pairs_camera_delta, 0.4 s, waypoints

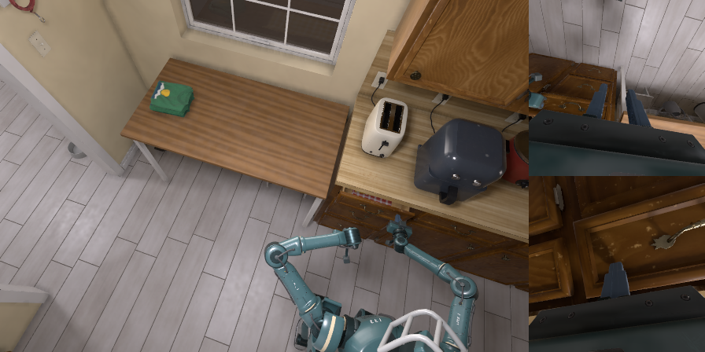R 720 223 1531, 30 -53 79, -93 -33 13, 0. L 341 297 1286, 2 30 95, -94 -32 13, 33. Base. Camera 2278, 2 -42 -91

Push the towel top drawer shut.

R: position x=+4 y=-10 z=+4 rotation rx=-0.3 ry=+0.2 rz=+0.1 | L: position x=+1 y=+0 z=+0 | base forward=+1 left=+0 turn_left=+0.0
